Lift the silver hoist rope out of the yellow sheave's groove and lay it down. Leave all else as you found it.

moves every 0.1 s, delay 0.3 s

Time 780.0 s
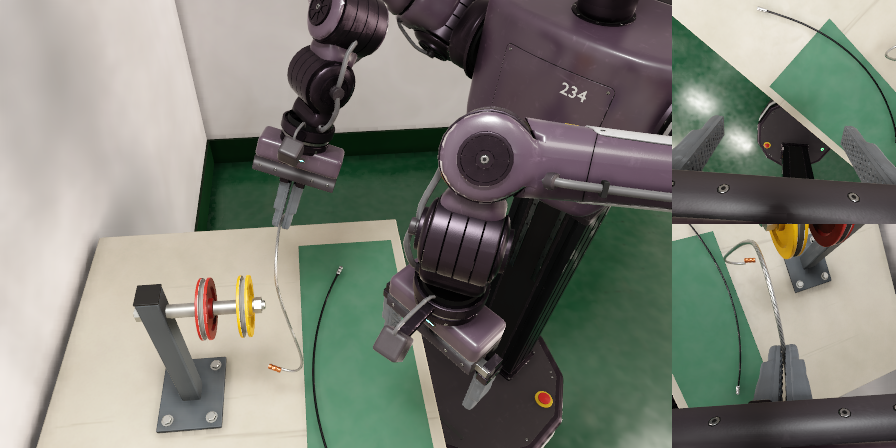C547 R476641380473594479404476516003e483562466 L525638321500600500433500575110e599563313

R473534509507491500500
R478535509507487501500e491515490
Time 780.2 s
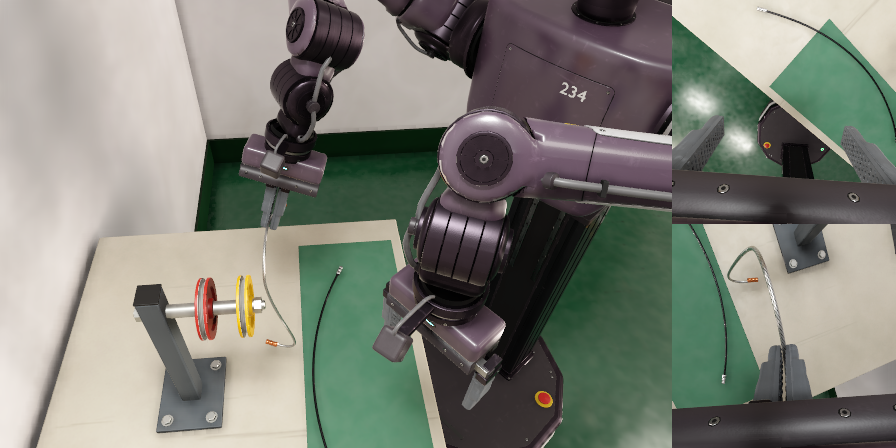C547 R469649384475596485404477513003e482565465 L525638321500600500433500575110e599563313

R483533508506485502500
R488530507505484502500
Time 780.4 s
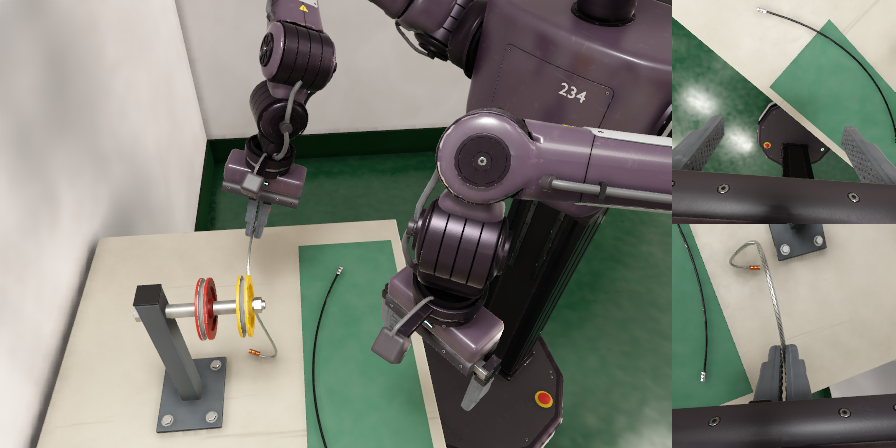C547 R463657386476596489403477507003e480567463 L525638321500600500433500575110e599563313

R491527506505483501500
R493525506505483501500
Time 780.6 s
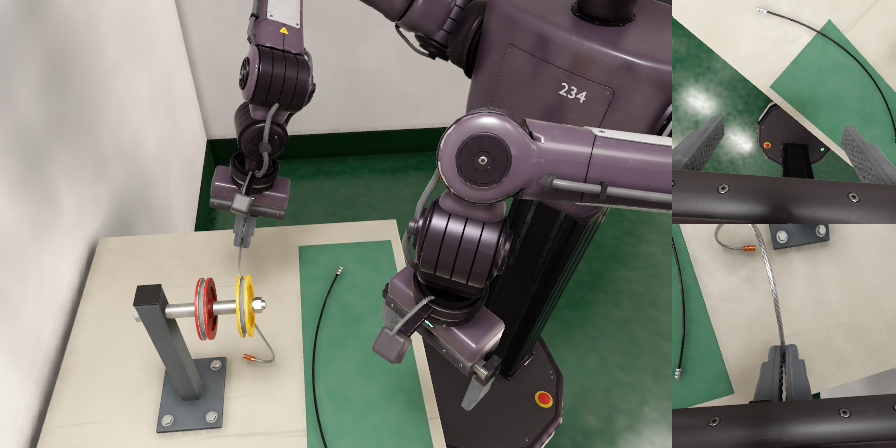C547 R458665388476597492403476495003e478571462 L525638321500600500433500575110e599563313

R495524505504483502500
R497523504503483502500
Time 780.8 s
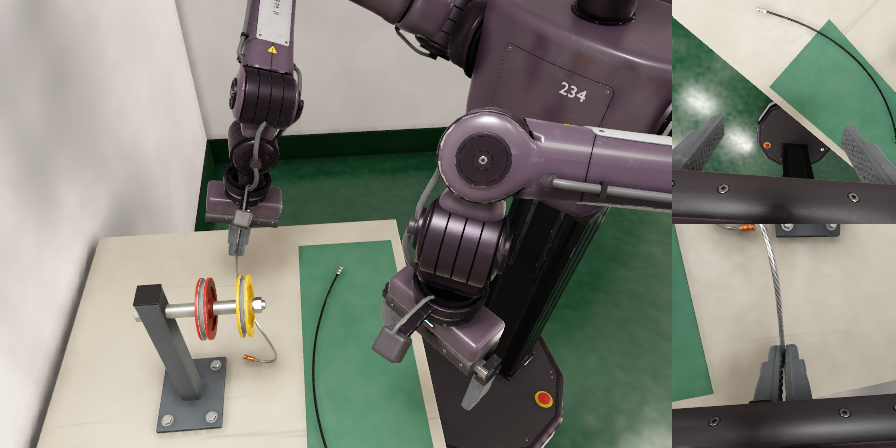C547 R455671389476597493405475482003e477572461 L525638321500600500433500575110e599563313

R497522505504483501500
R497522505504483502500
